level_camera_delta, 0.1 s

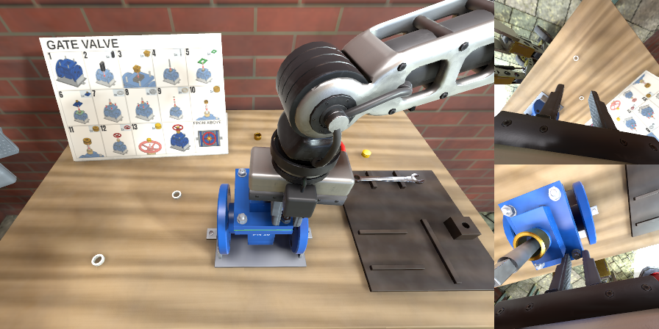R 59 316 175, 0 100 0, 100 0 -7, 20. L -284 202 183, 0 100 0, -50 0 87, 43. Base. Head 0 49. Camera 475, 0 75 66, 100 0 0

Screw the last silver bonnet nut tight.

R503500500500443500507 L500500500 B500500500
